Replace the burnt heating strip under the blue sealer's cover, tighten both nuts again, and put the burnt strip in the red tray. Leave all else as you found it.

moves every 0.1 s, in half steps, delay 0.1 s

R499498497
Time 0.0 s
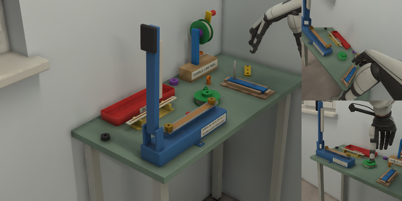C527 R600657637499600500409500542136t521485675i530648677m506649678r482650673l460647646e611597526

Ri499500500m500498500
Ri497500500m500473498r500485502l500497502
Ri494500500m501437479r501441491l502469509
Ri493500499m502424446r502417458l509424494
Rm503447440r503432425l510415454
Rm502479459r502471436l506448436
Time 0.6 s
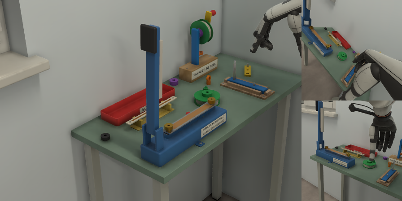C527 R600657637500600500409500542109t521484675i524647677m507583652r483586659l464606654e611597526

Rr501495468l501487452
Rm500499491l500501483
Ri500501500m500500493r501500497l501502492
R494498494500504500500t500506501i500496500
R487498490500510500500t500511501i500490500
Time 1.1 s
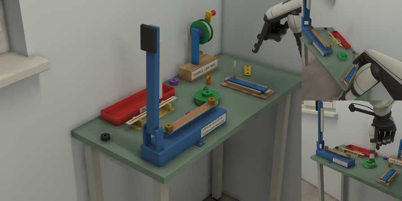C527 R600657637499600500409500542097t521484675i522643678m509562607r486557595l469554588e611597526

R475498483500520500500t500514501i500488500
R466500478501528498500t500513500i500489500
R460498474503532499500t500512500i500488500
R459498471503536499500t500512500i500488500
R455498469502536501500t500513500i500489500
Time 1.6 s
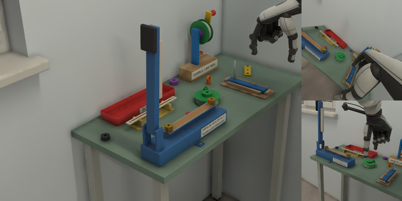C527 R591657632500600500422500563066t522505677i522623678m509562605r486557594l470556585e606591511

R455498469502536501500t500512500i500489500
R455498469501538498500t500510500i500495500
R457498470501536498500t500503500i500495500
R454498471502536501500t500503500
R456498472502536501500t500503500
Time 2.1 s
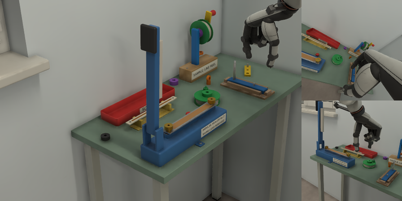C527 R581657625500600500446500584046t522520677i522612678m509562605r486557594l470556585e603589496

R456498472501536498500t500504500i500495500l500500499
R456498472501538498500t501514499i501486498m500500496r499501496l500500497
R454500471500538500500t500501500i500501500m500500501r499500500l500499500
R455500469500536500500i499506500m500500501r500500501l500500501
R455500469500536500500
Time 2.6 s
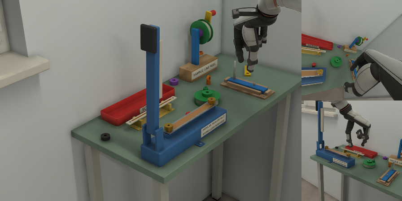C527 R569657617500600500479500598031t522530676i523602677m509562603r486557592l470555583e604589485

R458498473500536500500
R455500474500538500500
R455500474500538500500
R456500472498538499500
R458502473497536501500
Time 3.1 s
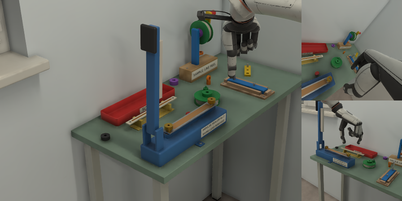C527 R557657609500600501515499599041t522524677i521610678m509562605r486557594l469556585e606589484

R460502474497534501500
R466502478498530499500
R472500484498522499500
R484502488497514501500
R492500493497508501500
